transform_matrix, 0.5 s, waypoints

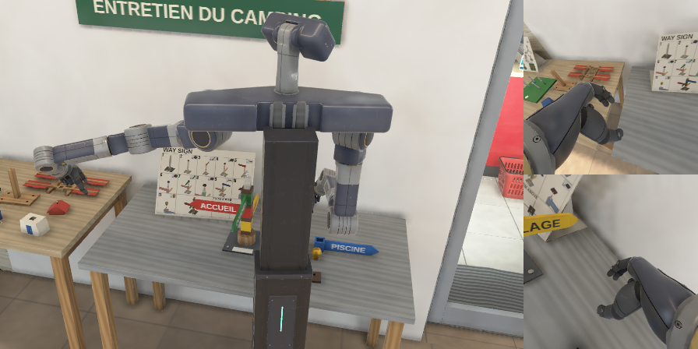R 464 -157 849, -2 13 -99, 99 15 0, 62, tips 15 8 125, 24 86 126, 6 85 125, -10 40 66, -22 39 59. L 316 683 1039, 15 -40 -90, -94 -35 1, 56, tips 15 -12 125, 24 -82 125, 6 -83 125, -10 -40 66, -21 -40 59. Base. Camera -1230 140 1938, 88 -5 -48, -5 -100 3
right matrix: -0.144 0.989 -0.023 0.464 0.980 0.146 0.133 -0.157 0.135 -0.003 -0.991 0.849; gripper: 0.062; thumb: 0.015 0.008 0.125; index: 0.024 0.086 0.126; middle: 0.006 0.085 0.125; ring: -0.010 0.040 0.066; little: -0.022 0.039 0.059
left matrix: 0.318 -0.937 0.145 0.316 -0.846 -0.350 -0.402 0.683 0.427 0.005 -0.904 1.039; gripper: 0.056; thumb: 0.015 -0.012 0.125; index: 0.024 -0.082 0.125; middle: 0.006 -0.083 0.125; ring: -0.010 -0.040 0.066; little: -0.021 -0.040 0.059
base: 0.000 0.000 0.000

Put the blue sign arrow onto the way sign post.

right matrix: -0.144 0.989 -0.021 0.463 0.980 0.146 0.134 -0.157 0.136 -0.001 -0.991 0.850; gripper: 0.063; ring: -0.010 0.040 0.065; little: -0.021 0.039 0.059
left matrix: 0.318 -0.937 0.146 0.314 -0.847 -0.350 -0.401 0.683 0.427 0.004 -0.904 1.040; index: 0.024 -0.083 0.125; middle: 0.006 -0.082 0.125; little: -0.021 -0.039 0.059
base: -0.045 0.019 -0.255
